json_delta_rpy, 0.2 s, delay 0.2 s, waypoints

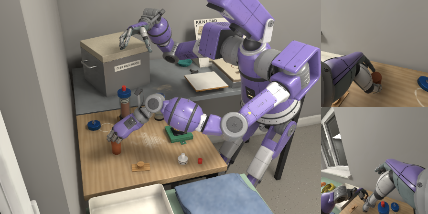R 441 -302 361, 36 70 -62, 92 -17 35, 96, tips 15 -12 123, 21 106 124, 4 106 125, -13 107 122. L 649 -156 84, 11 -53 -84, -98 -20 1, 28, tips 15 -17 124, 15 -76 125, 6 -44 74, -10 -40 66. Base. Camera 1072 714 818, -50 -68 -53, -81 59 0

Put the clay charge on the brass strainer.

{"right": {"position": {"x": -1.0, "y": 0.3, "z": 0.2}, "rotation": {"roll": -0.1, "pitch": 0.0, "yaw": -0.1}}, "left": {"position": {"x": 0.2, "y": 0.1, "z": -8.8}, "rotation": {"roll": 0.2, "pitch": -0.1, "yaw": -0.8}, "grip": 0.34, "thumb": {"thumb_x": 0.0, "thumb_y": 2.8, "thumb_z": 0.4}, "index": {"index_x": 0.1, "index_y": -3.9, "index_z": 0.4}, "middle": {"middle_x": 0.0, "middle_y": 0.3, "middle_z": 0.7}, "ring": {"ring_x": 0.0, "ring_y": 0.0, "ring_z": 1.1}}, "base": {"forward": -0.3, "left": 0.0, "turn_left": 0.0}}
